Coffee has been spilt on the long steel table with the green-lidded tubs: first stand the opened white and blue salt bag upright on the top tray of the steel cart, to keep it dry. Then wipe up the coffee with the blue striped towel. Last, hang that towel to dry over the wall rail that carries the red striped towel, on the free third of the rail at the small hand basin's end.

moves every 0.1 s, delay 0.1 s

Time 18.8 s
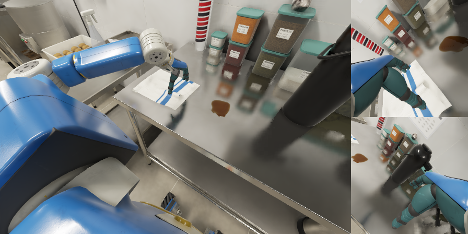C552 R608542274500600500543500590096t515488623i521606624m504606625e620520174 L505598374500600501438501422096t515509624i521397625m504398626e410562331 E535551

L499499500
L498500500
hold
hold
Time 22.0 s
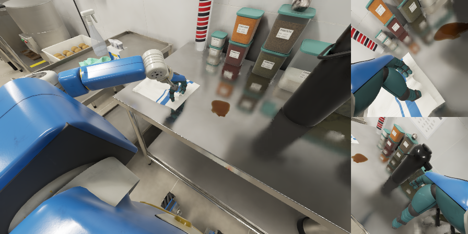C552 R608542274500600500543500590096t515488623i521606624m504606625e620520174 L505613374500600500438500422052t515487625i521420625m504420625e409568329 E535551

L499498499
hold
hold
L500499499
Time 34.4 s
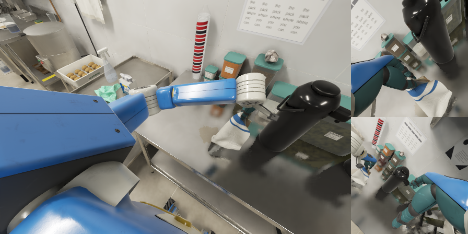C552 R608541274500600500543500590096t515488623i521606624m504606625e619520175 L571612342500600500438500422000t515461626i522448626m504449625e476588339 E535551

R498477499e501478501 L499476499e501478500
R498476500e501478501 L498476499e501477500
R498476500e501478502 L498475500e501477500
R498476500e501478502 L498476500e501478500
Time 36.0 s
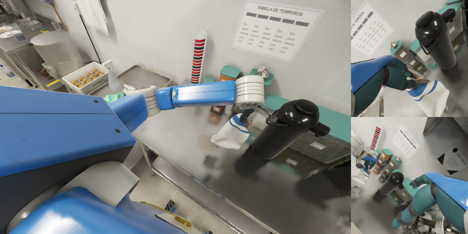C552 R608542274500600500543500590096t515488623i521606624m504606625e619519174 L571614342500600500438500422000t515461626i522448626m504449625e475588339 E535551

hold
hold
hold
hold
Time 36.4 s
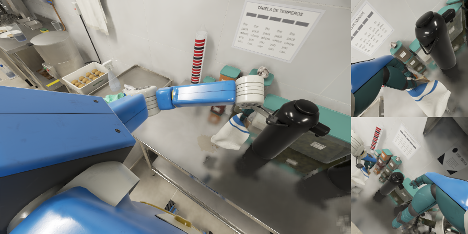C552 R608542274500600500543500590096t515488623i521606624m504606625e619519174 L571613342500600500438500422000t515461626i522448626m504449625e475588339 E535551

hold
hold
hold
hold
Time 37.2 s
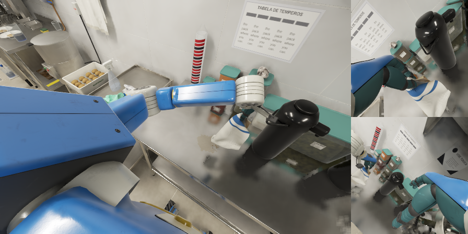C552 R608542274500600500543500590096t515488623i521606624m504606625e619519174 L571613342500600500438500422000t515461626i522448626m504449625e475588339 E535551

hold
L499512500
L501528501
L502542501499500500500
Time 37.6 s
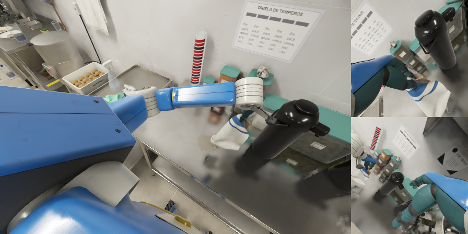C552 R608542274500600500543500590096t515488623i521606624m504606625e619519174 L571617342500600500438500422000t515461626i522448626m504449625e475589339 E535551

L502549502
L500553503
L498554505
L490550510e488513492
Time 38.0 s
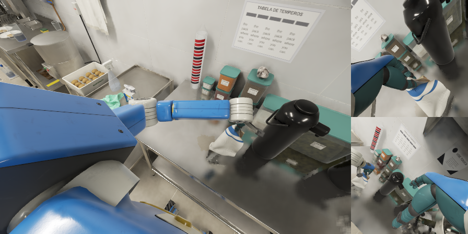C552 R608542274500600500543500590096t515488623i521606624m504606625e619519174 L572637343500600499438499422000t515461626i522448626m504449625e473596334 E535551

L481545515
L471538522
L465534526
L462530528
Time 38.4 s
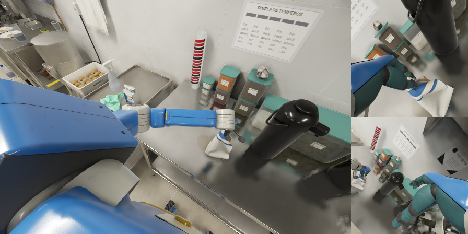C552 R608543274500600500543500590096t515488623i521606624m504606625e619520174 L564655350500600500438500422000t515461626i522448626m504449625e466601332 E535551

L463530527
L470533522
L481536513e493506495
L502534495e511511491
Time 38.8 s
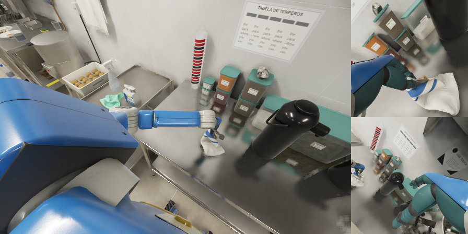C552 R608542274500600500543500590096t515488623i521606624m504606625e620519174 L552669360500600499438500422000t515461626i522448626m504449625e455603330 E535551

L523529480e528515487
R500499498 L530530474
L525533478
L514530485
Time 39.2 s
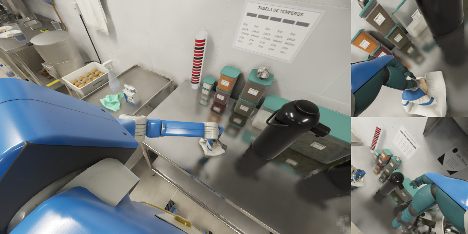C552 R608542274500600500543500590096t515488623i521606624m504606625e619519174 L559682354500600499438500422000t515461626i522448626m504449625e462608325 E535551

L506523492
L501512497
hold
L498500500
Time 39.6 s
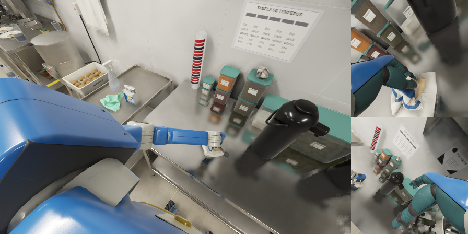C552 R608543274500600500543500590096t515488623i521606624m504606625e619520174 L562690351500600500438500422000t515461626i522448626m504449625e468612320 E535551

hold
hold
hold
L500501503
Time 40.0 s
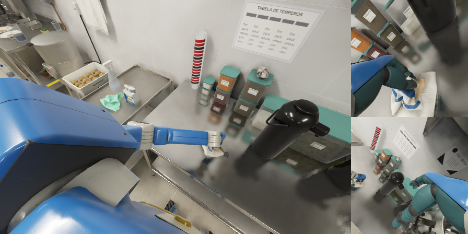C552 R608543274500600500543500590096t515488623i521606624m504606625e619520174 L563690351500600500438500422000t515461626i522448626m504449625e469612320 E535551

L503502510500499501500
L505502516
L503501519
L496501513
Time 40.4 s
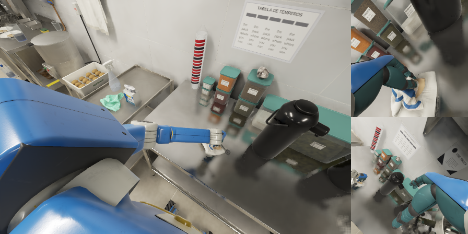C552 R608542274500600500543499590096t515488623i521606624m504606625e620520175 L565691356499600500438500421000t515461626i522448626m504449625e472611321 E535551

L487501500
L479501489
L475501484
L475501484
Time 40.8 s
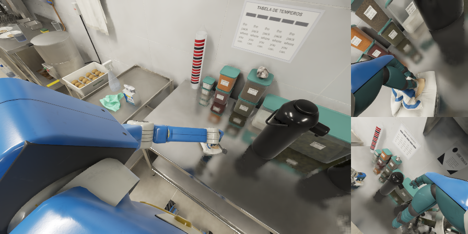C552 R608543274500600500543500590096t515488623i521606624m504606625e619520174 L560690355499600500438500421000t515461626i522448626m504449625e468611321 E535551

L476502488
L482502499
L492502512
L500502523
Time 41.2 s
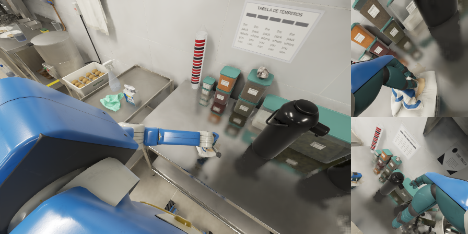C552 R608542274500600500543500590096t515488623i521606624m504606625e620520175 L553691352500600500438500421000t515461626i522448626m504449625e460613320 E535551

L504502527
L504502528
L502502527
L495501519
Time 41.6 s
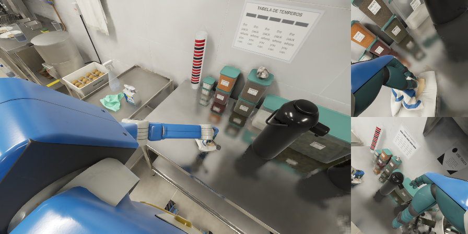C552 R608543274500600500543500590096t515488623i521606624m504606625e619520175 L555691362499600500438500421000t515461626i522448626m504450625e464611323 E535551

L484501505
L476502494
L473502487
L473501485
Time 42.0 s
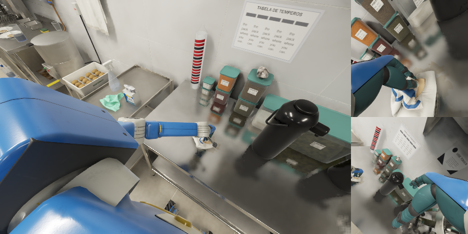C552 R608543274500600500543500590096t515488623i521606624m504606625e619520175 L550691363500600500438500421000t515461626i522448626m504449625e461610324 E535551

L473502485
L477502493
L484502506
L491502518
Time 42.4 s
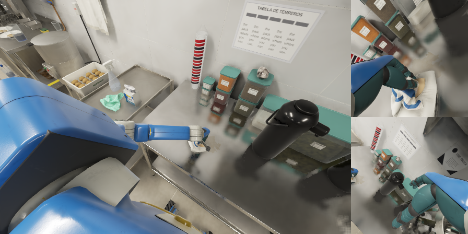C552 R608542274500600500543500590096t515488623i521606624m504606625e620520175 L542691359500600500438500421000t515461626i522448626m504449625e451611322 E535551

L498502523
L500502519
L500502510
hold
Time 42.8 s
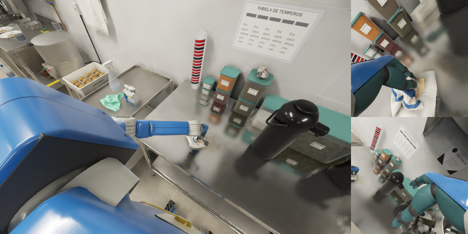C552 R608543274500600500543500590096t515488623i521606624m504606625e619520175 L541691367499600500438499421000t515461626i522448626m504450625e453609325 E535551

hold
hold
R498508503501501501500 L499488500
R497518505502502502500 L501473499
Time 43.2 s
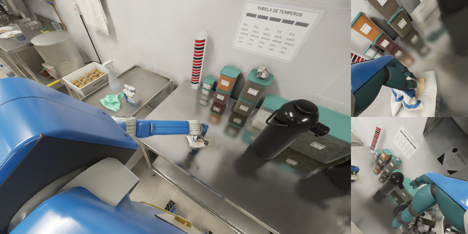C552 R608543274500600501543499590096t515488623i521606624m504606625e620520175 L542690367499600500438499421000t515461626i522448626m504449625e453609325 E535551

R496527507503502504500 L503457499
R496532507503503504500 L504448498e488482515
R496536506504503505500 L504443497e490480516
R495537507504504505500 L505442496e494480516
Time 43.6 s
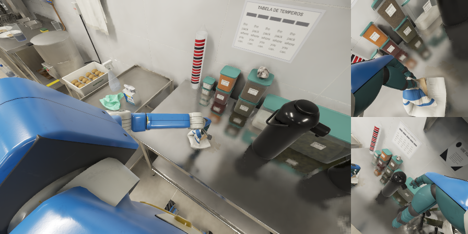C552 R607554276495600504546499589096t515488623i521606624m504606625e619521172 L543674366499600500438500421000t515461626i522448626m504449625e449604328 E535551

R495537507504504505500 L507444496e498482514
R496538508504503505500 L509445496500500500500e503482514
R496539508504503505500 L512445496e508482514
R496538508504503505500 L514446495501500501500e513483514
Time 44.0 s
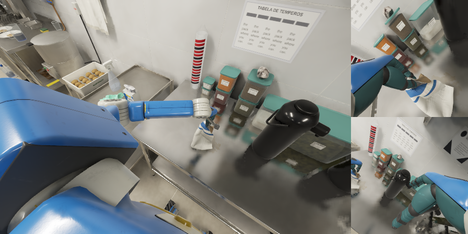C552 R606570280488599510551497586096t515488623i521606624m504606625e620523172 L546652364500600500439500421000t515461626i522448626m504449625e447597334 E535551

R496538508504504505500 L517447494504499503500e521484514
R496538508504504505500 L520447493507498505500e529483514
R496538507504504505500 L523448493508498506500
R497538507504503505500 L525450492509498506500
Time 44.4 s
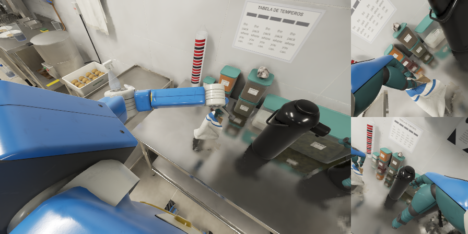C552 R604586284482597516555497583096t515488623i521606624m504606625e623528175 L553631362495600507440502420000t515461626i522448626m504449625e455590339 E535551

R497538507504503505500 L526451492509498506500
R496539508505504505500 L528451492509498506500
R495539508505504505500 L528452492508498506500
R496538508504504505500 L528453491508498506500
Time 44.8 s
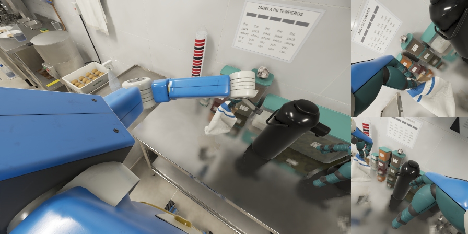C552 R603602287476594523560496580096t515488623i521606624m504606625e626536179 L564611360487597518442507419000t515461626i522448626m504449625e471582342 E535551

R496538508504503504500 L528453491509498506500e547468499
R495537508504503504500 L529452492509498506500
R495534507504503504500 L527454493509498505500
R496529506503503504500 L524459493508498505500
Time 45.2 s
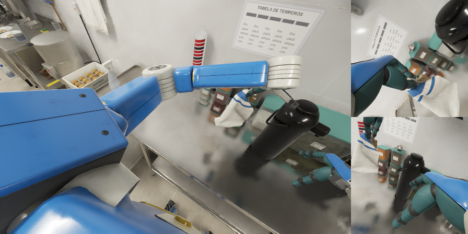C552 R601617291471591529563496577096t515488623i521606624m504606625e628548183 L575593357478593529443512419000t515461626i522448626m504449625e489570342 E535551

R496523504502503503500e501520506 L518467494506499504500
R496516504502502502500 L512476496504499503500
R497508502 L504486498
L499494500501500500500
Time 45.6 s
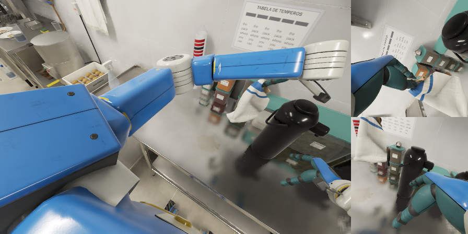C552 R600626293468589532566496575096t515488623i521606624m504606625e628557185 L582581356473589536444515419000t515461626i522448626m504449625e501561339 E535551

L497498501
R497498500
hold
hold
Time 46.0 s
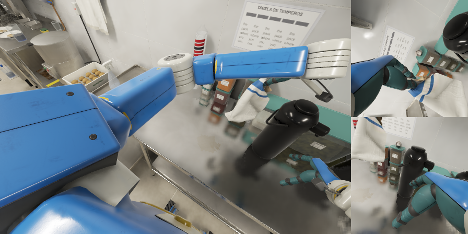C552 R600626293468589533566496575096t515488623i521606624m504606625e628558185 L583581356473589536444516419000t515461626i522448626m504449625e502560338 E535551

hold
hold
hold
hold
